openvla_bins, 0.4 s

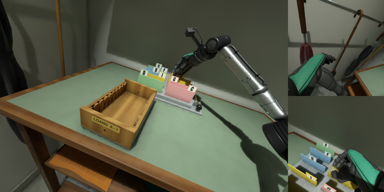R 160 -122 572, -55 64 54, 19 -54 82, 15, tips 15 32 125, 21 61 125, 4 62 125, -12 62 122, -28 65 109. L -342 -45 -161, 9 20 98, 92 35 -15, 96, tips 15 12 123, 21 -106 124, 4 -106 125, -13 -107 122, -28 -104 102. Base. Head -33 9. Camera 258, 24 -83 -50

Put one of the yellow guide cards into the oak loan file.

127 132 130 128 128 128 37 128 130 128 128 127 128 128 128 128 128 127 128 128 127 128 128 128 128 128 128 128 255 128 128 128 128 128 128 128 128 128 128 128 128 128 128 128 128 128 128 128 128
